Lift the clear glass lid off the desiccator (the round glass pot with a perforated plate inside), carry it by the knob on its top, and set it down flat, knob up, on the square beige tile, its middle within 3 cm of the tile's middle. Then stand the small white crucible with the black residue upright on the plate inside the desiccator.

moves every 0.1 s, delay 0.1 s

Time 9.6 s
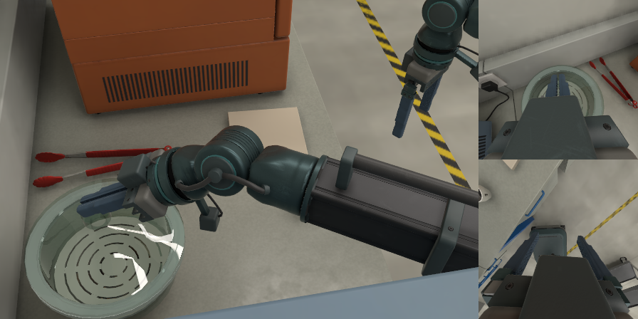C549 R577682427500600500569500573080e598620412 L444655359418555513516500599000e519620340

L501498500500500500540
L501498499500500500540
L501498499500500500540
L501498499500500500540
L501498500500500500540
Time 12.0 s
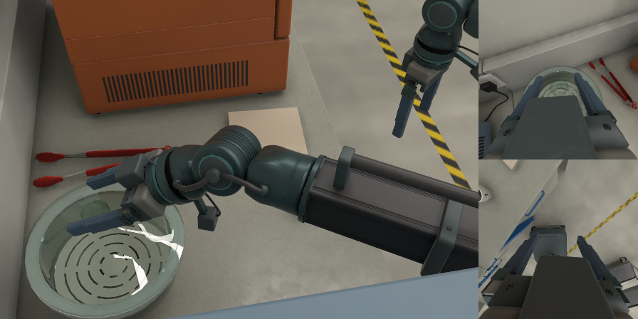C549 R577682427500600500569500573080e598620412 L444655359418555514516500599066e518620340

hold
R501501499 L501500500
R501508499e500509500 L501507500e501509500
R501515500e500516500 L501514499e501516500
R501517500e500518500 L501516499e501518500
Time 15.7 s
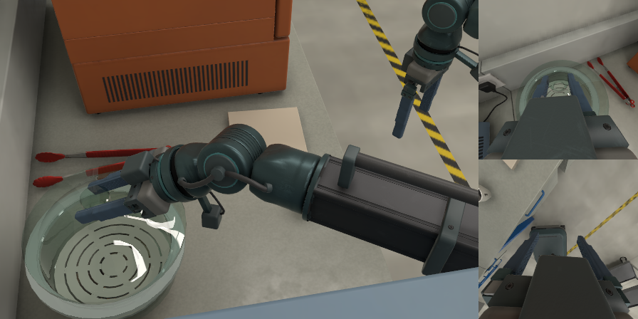C549 R577683427500600500569500573080e598620412 L447654363418555517520500598039e522620342

L532497537500510500500
L535497540500510500500
L534497540500510500500
L534497541500511500500
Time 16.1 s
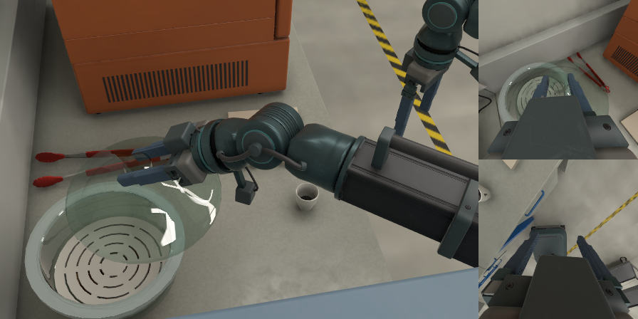C549 R577683427500600500569500573080e598620412 L459654378421555527532500595039e530620348

L534497541500511500500
L533497541500511500500
L533497541500511500500
L532497541500511500500
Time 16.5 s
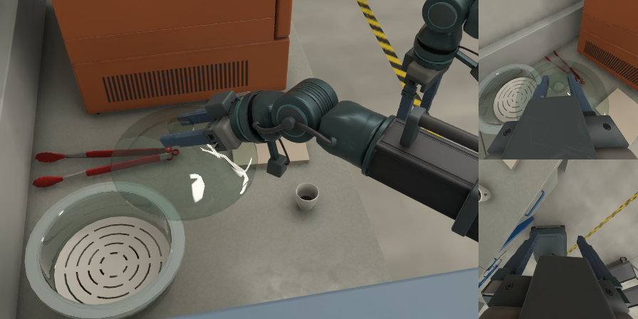C549 R577683427500600500569500573080e598620412 L474654397426555540548500588039e539620356

L532497541500511500500
L533497541500511500500
L534498540500511500500
L535498540500511500500
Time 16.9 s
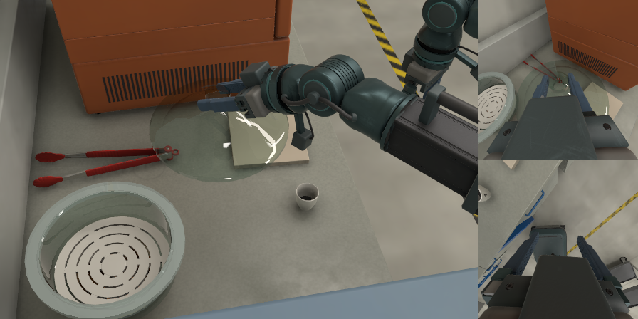C549 R577683427500600500569500573080e598620412 L488654415434555552562500579039e547620365

L535497540500511500500
L535497539500510500500
L534497537500510500500
L528497530500509500500
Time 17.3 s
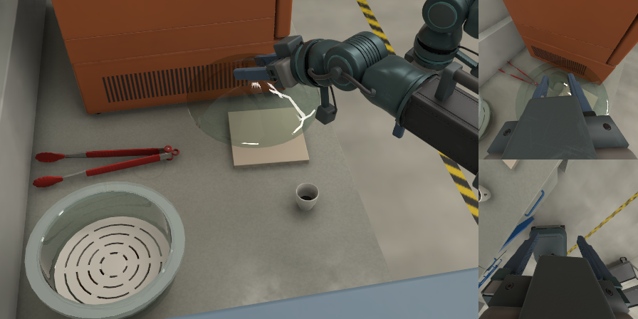C549 R577683427500600500569500573080e598620412 L503654433443555561573500568039e554620375

L520497521500506500500
L510498510500503500500
hold
hold
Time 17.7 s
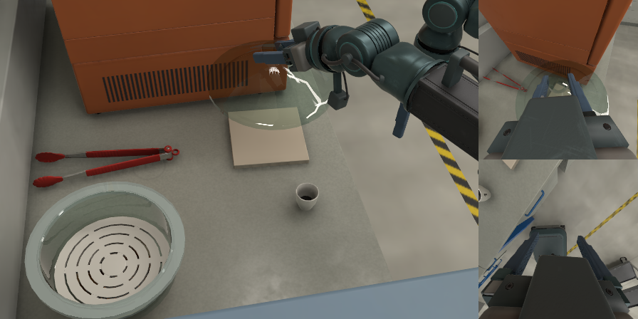C549 R577683427500600500569500573080e598620412 L510654442448555566579500562039e558620381

L501497498
hold
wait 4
R501500499 L501499498
R501504499e499506500 L501504498e499506499
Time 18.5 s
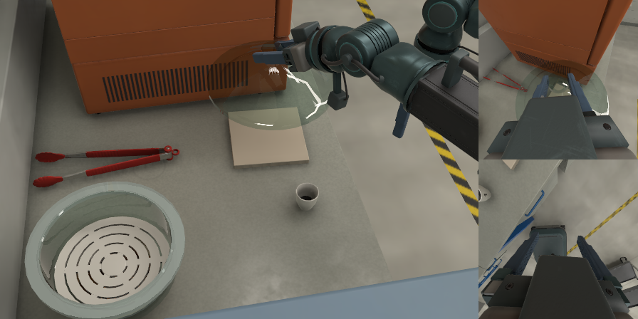C549 R577683427500600500569500573080e598620412 L510655442448555566579500562039e558620381

R501511499e499513500 L501510498e499513499
R500518499e499518500 L501516499e499518500
R500523499e499521500 L501522499e499521501
R501527499e499522500 L501526499e498522502
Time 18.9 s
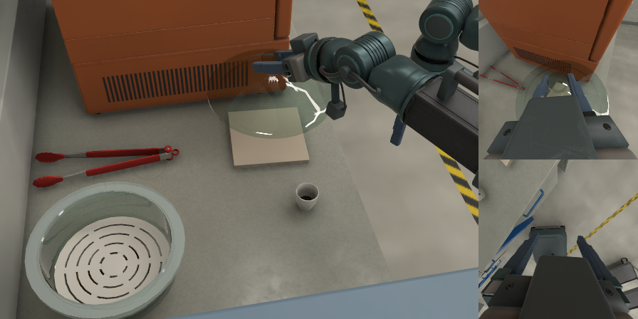C549 R577689427500600500569500573080e598625412 L510661441448555566579500562039e558625381

R501527499e500522500 L501525499e498522502
R501526499e499521500 L501522499e499521500
R501527499e499521501 L501522498e500521500
R501526499e499521501 L501521498e500521500
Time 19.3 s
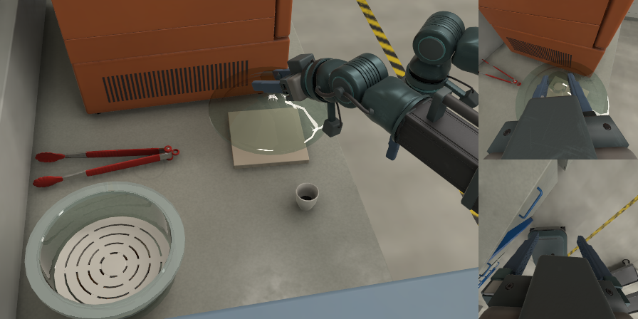C549 R577699427500600500569500573080e598635412 L509672442449556565579500562039e557635381

R501526500e499522501 L501521499e500522500
R501526500e499521501 L501521499e500521500
R501526499e499521500 L501522499e500521500
R500526499e499521500 L501522499e500521500
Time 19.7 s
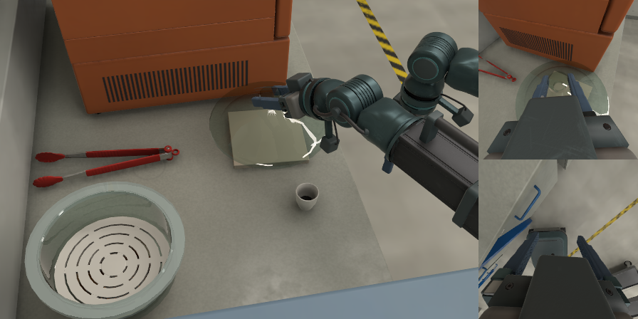C549 R577709427500600500569500573080e598645412 L509682441449556565579500562039e557645381

R500526499e499521500 L501522499e500521500
R501522499e499521500 L501518499e501521499
R501516499e500518500 L501512498e502518498
R501507499e499509500 L502504498e500509499
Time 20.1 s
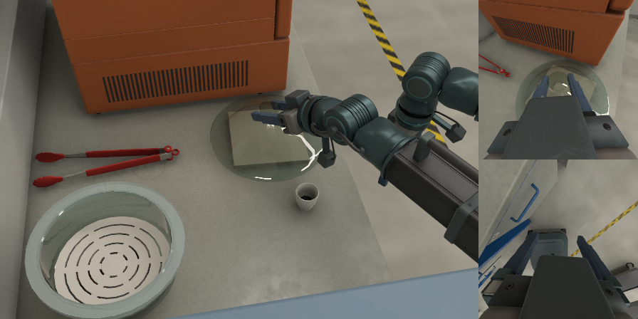C549 R577720427500600500569500573080e598657412 L509691442448555566579500562039e558657381

hold
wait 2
L501500499499500499523
hold
hold
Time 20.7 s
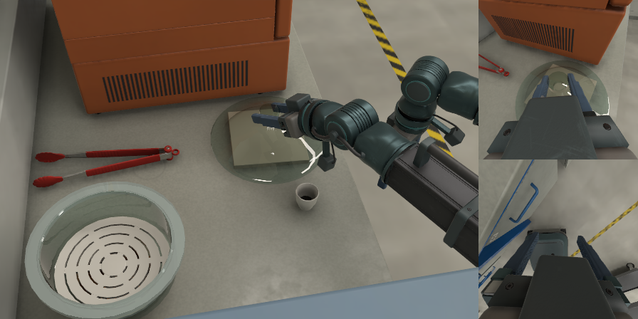C549 R577720427500600500569500573080e598657412 L510691441448554566579500562038e558657381

hold
hold
hold
L501498499500500500510
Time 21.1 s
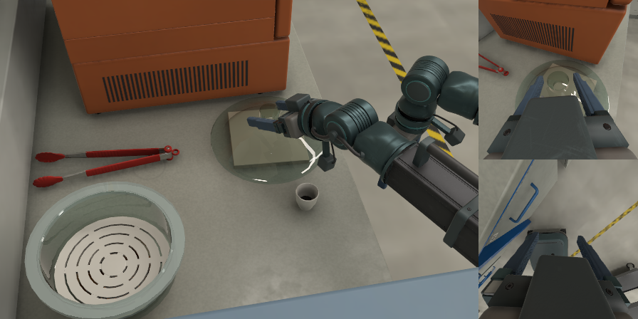C549 R577720427500600500569500573080e598657412 L510692441448555566579500562061e558657381

L506496493502500501500
L513492485503500502500
L520490474504500502500
L525490466504501502500
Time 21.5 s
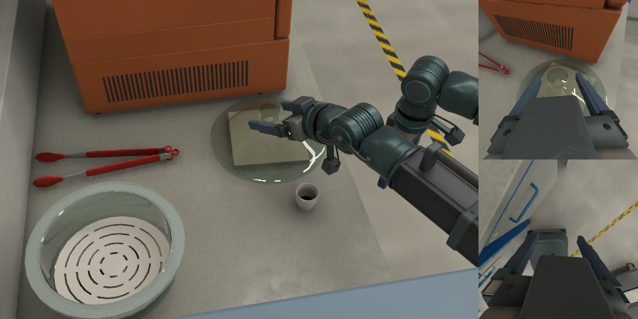C549 R577720427500600500569500573080e598657412 L512691438448553567579500562071e561657377

L523494461502505502500
L518499459500510500500
L512503459498514499500
L509505461497516499500
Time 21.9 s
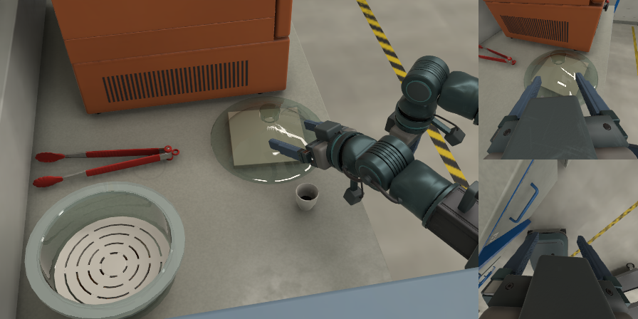C549 R577720427500600500569500573080e598657412 L522689420454551573585499553071e567657353

L510506461496517498500
L513508460495517498500
L514511459494516498500
L513513458492514498500
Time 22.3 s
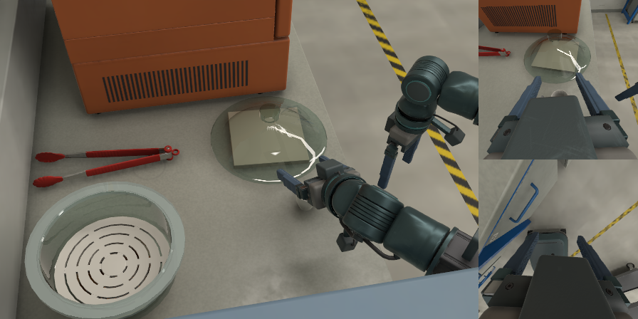C549 R577720427500600500569500573080e598657412 L526692404472556578594500533071e563657340

L510513463492511498500
L507510473494509498500
L504505485496505499500
hold
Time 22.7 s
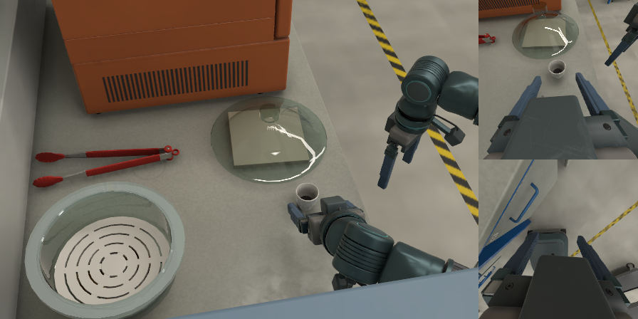C549 R577720426500600500569500573080e598657412 L530698388489564576599499515071e559657329

hold
L500499500
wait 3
L500499500
hold
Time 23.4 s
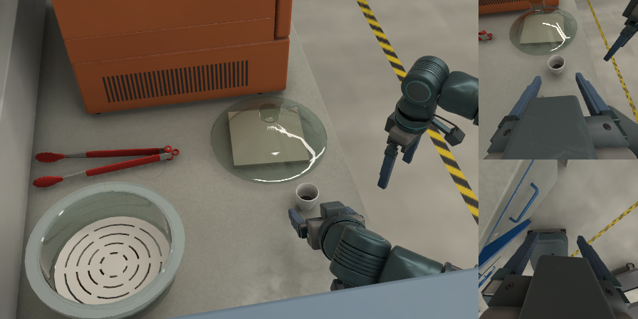C549 R577720426500600500569500573080e598657412 L530698388489565575599499515071e559657329

hold
hold
R500503500e499504500 L501502500e500504500
R500510500e499511500 L501509500e500511500
R501516500e500517500 L501515500e500517500
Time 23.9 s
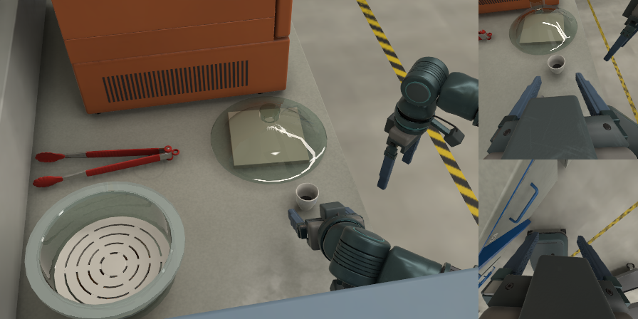C549 R577721427500600500569500573080e598658412 L530699388489565575599499515071e559658329

R501515500e500516500 L501515499e500516500
R501509500e500510500 L500509499e500510500
hold
hold
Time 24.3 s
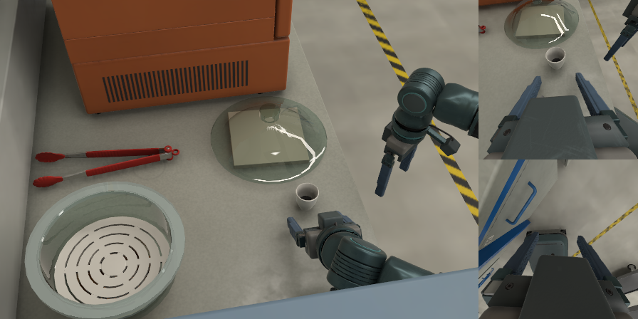C549 R577727427500600500569500573080e598664412 L530705388489565575599499515071e559664329

L501498501
L499498507500500501500
L497498515
L496499521
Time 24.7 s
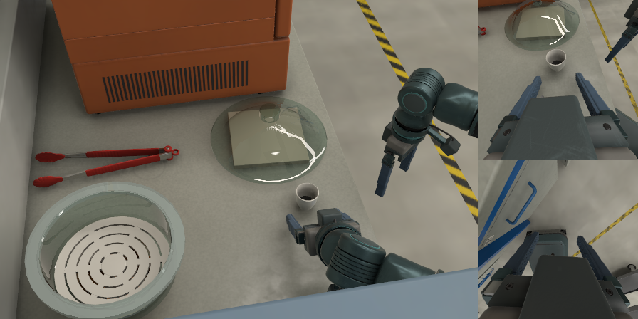C549 R577727427500600500569500573080e598664412 L530705390489565575599500515071e559664330

L496499522500501500492
L498498519
L499498514500500501486
L500498509
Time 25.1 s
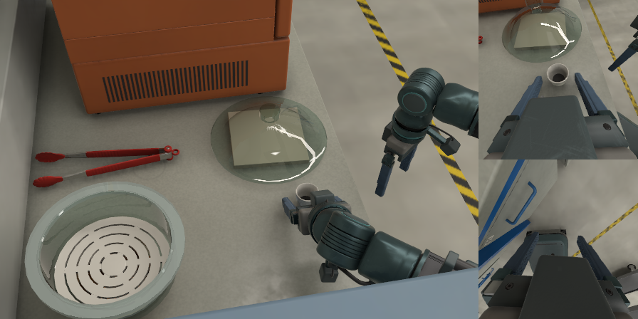C549 R577727427500600500569500573080e598664412 L528705399489565575599500514060e556664338

L500498505
L500498502
hold
L501498500500500500460
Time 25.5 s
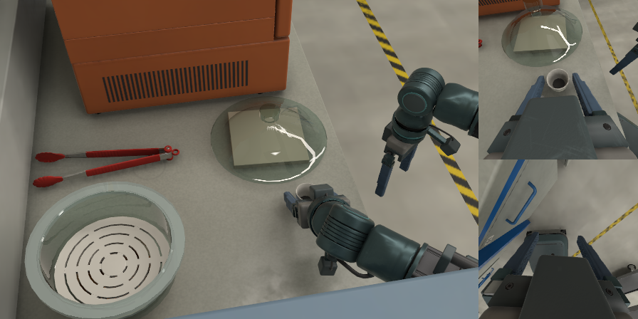C549 R577727427500600500569500573080e598664412 L528705401489565575599501515057e556664340

L501499499500500500460
L501499499500500500460
L501499499500500500490
L501499500500500500490
L501499500500500500490
hold
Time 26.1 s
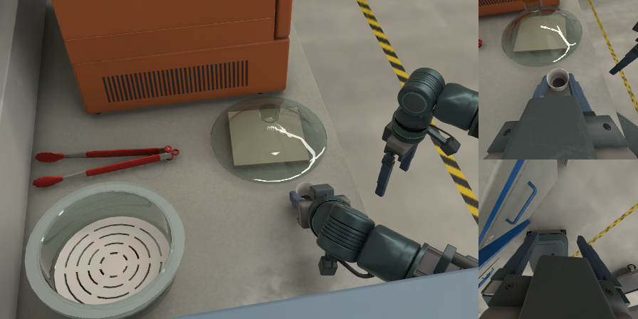C549 R577727427500600500569500573080e598664412 L528705401489565575599501515037e556664340

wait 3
R500497499 L500497499
R500493499e499494500 L500493499e499494500
R501486499e500488500 L501486500e499488500
R501480500e500482500 L501480500e500482500
R501475500e500479500 L501474499e500479498
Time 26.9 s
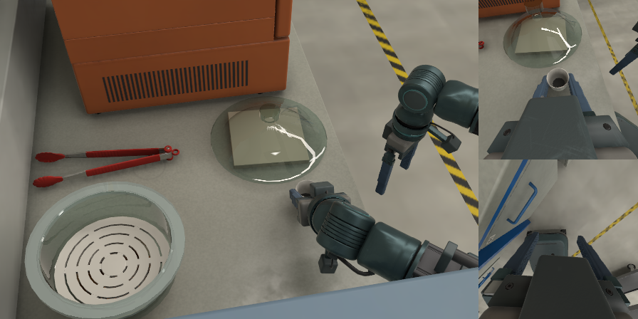C549 R577724427500600500569500573080e598661412 L528702401489565575599500514037e556661340

R501470500e500478500 L501470499e500478497
R501470499e500478500 L501471499e500478498
R500470499e499478500 L500472500e500478499
R500471499e499479500 L500474500e499479500
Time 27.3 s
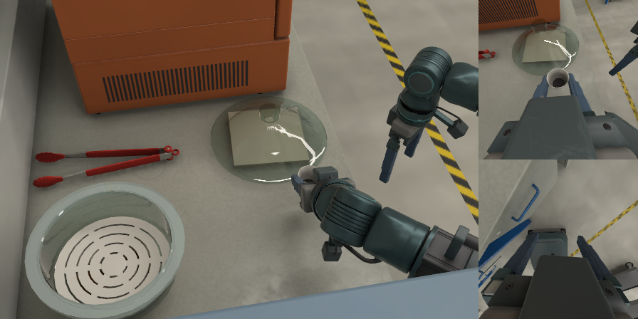C549 R577714427500600500569500573080e598651412 L528691401488564576599500515037e556651339

R501470500e500479500 L501474499e500479500
R501471500e500479500 L501475499e500479500
R501471500e500479500 L501474500e500479500
R501470499e500479500 L501473500e500479499
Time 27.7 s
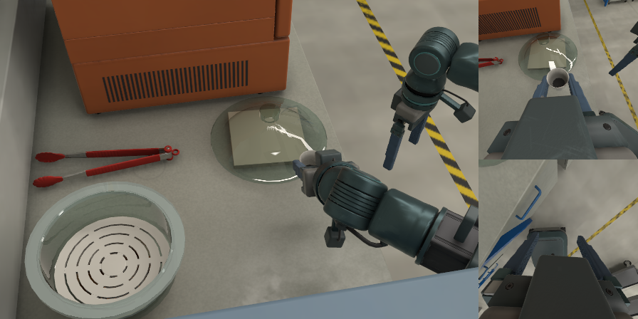C549 R577704427500600500569500573080e598641412 L528681401488564576599500515037e556641340

R501470499e500479500 L501474499e500479499
R500471499e499479500 L501475499e500479500
R500473500e499479500 L501476500e499479501
R501477500e500479500 L501480500e499479502
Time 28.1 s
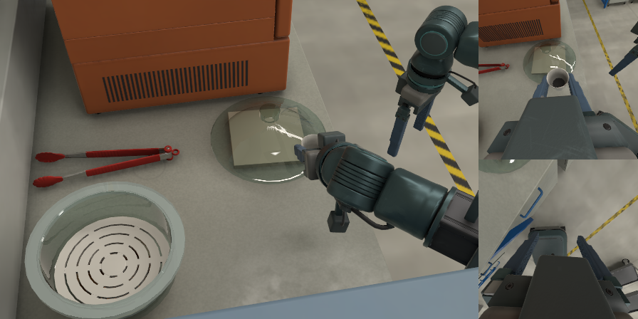C549 R577694427500600500569500573080e598631412 L528671401488564576599500515037e556631340

R501484500e500486500 L501487499e499486502
L501494499
hold
L500499500
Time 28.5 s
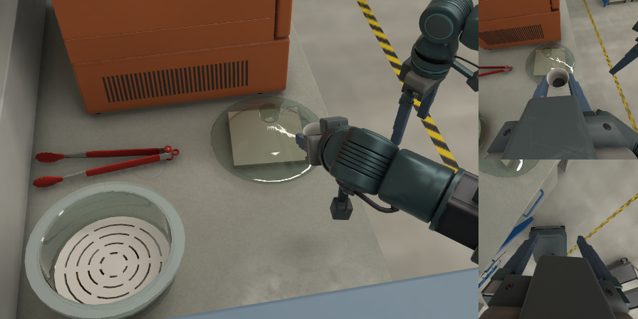C549 R577688427500600500569500573080e598625412 L528666401489565575599500515037e556625340

hold
hold
L493499496500496500500
L483499492500492499500
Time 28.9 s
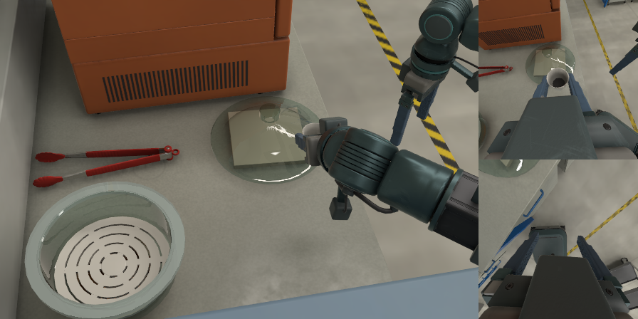C549 R577688427500600500569500573080e598625412 L527666401488565575599500515037e556625340

L474499488500488499500
L467498486500484500500
L464498484500483501500
L463499483500483500500
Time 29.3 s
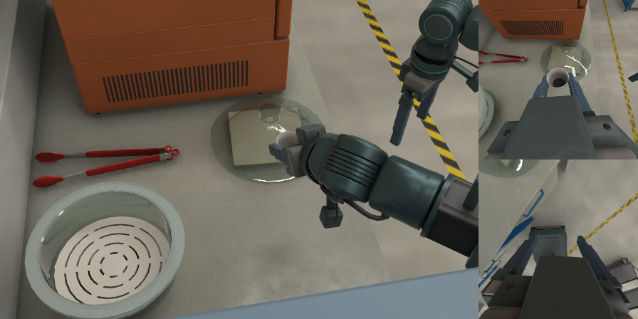C549 R577688427500600500569500573080e598625412 L515666396474565572594499535037e553625338

L463499481500483500500
L464499481500483500500
L464499480499482500500
L465499479499482501500
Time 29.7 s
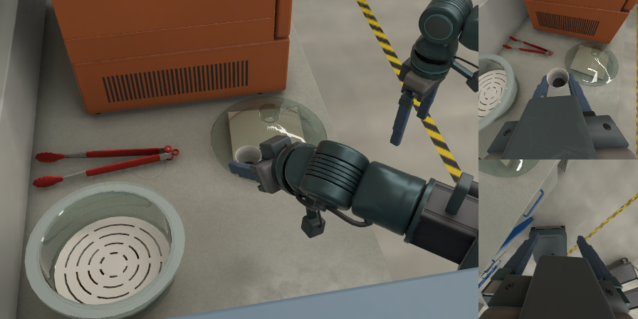C549 R577688427500600500569500573080e598625412 L498666388457565562582499558037e548625337

L466498478500483501500
L466498478500483500500
L465499477500483500500
L465499477500483500500
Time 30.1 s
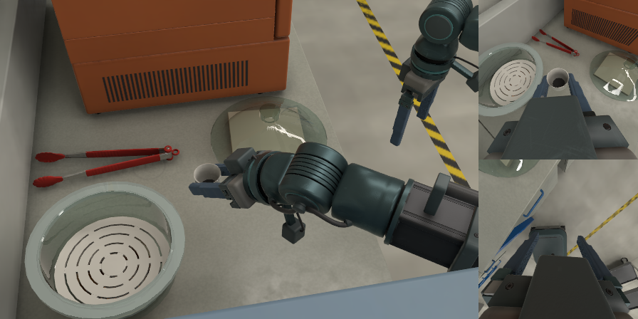C549 R577688427500600500569500573080e598625412 L482666378442565549564499577037e542625336

L465499478500483500500
L464499478499483500500
L463499478499483500500
L463498479500483500500
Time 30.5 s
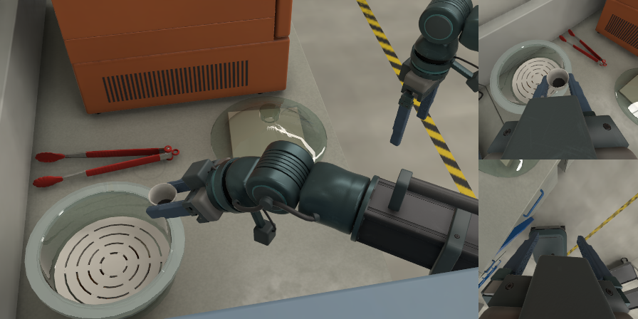C549 R577688427500600500569500573080e598625412 L466666369431565532542500591037e533625337

L463498480500483500500
L464498481500483500500
L470498484500486500500
L480498489500491500500
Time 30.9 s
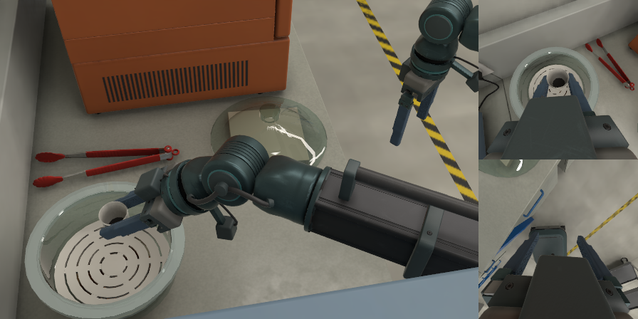C549 R577688427500600500569500573080e598625412 L449666360426565514518499598037e520625341

L490498494500495500500
hold
hold
hold
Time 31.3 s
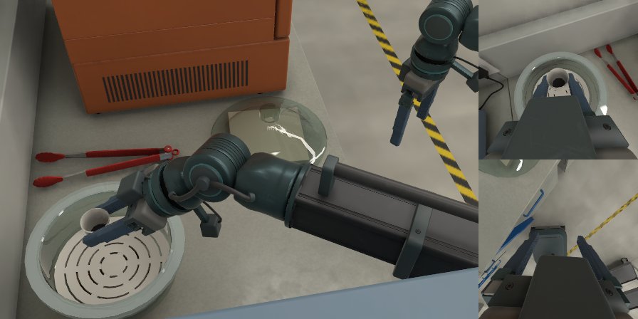C549 R577688427500600500569500573080e598625412 L445666358425565509512499599037e515625342

hold
hold
L502498500
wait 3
R501501499 L501500500
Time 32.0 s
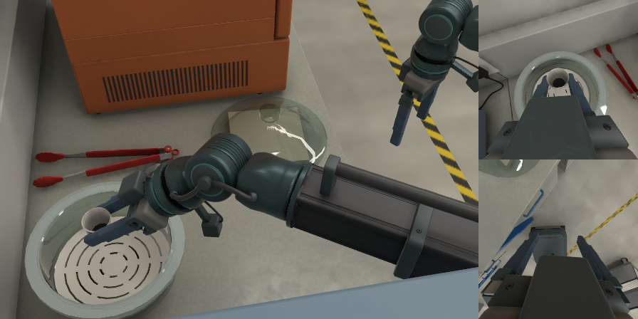C549 R577688427500600500569500573080e598625412 L445666358425565510512499599037e515625342

R501507499e500508500 L501506500e500508501
R501515500e500516500 L501514500e500516500
R501522500e500520500 L501521499e499520500
R501526500e500522500 L501526499e497522501
